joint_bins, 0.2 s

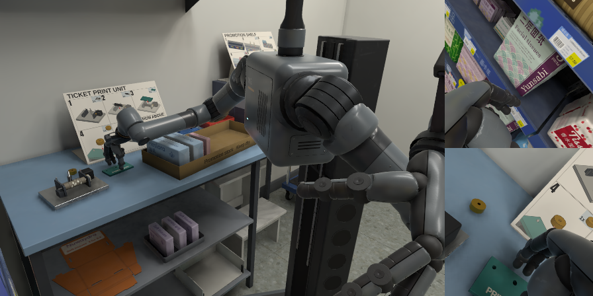R joints 15 52 -31 106 15 -88 88, 562 -372 29, 0 -1 -100, 62 -78 1, 49, tips 17 14 124, 26 79 125, 6 79 125, -13 40 67. L joints -40 23 92 129 -94 86 -102, 226 536 349, 87 -28 -40, -11 -91 41, 96, tips 17 13 122, 29 -106 123, 6 -107 125, -18 -107 121. Torso joints 658. Camera 367 745 542, -18 -90 -39, -98 19 0

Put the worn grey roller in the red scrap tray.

128 128 128 128 128 128 128 128 128 128 128 128 128 128 128 128 128 128 128 128 128 128 128 128 128 128 128 255 128 128 128 128 128 128 128 128 128 128 128 128 128
